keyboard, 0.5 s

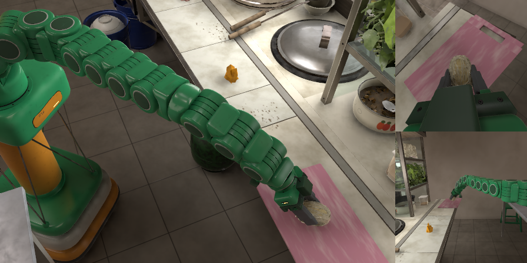R 278 846 461, 63 75 -22, -32 -1 -95, 44. Camera 1713, 0 76 65, 100 0 0

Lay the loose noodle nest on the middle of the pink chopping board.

> d23 f25 s7 x1
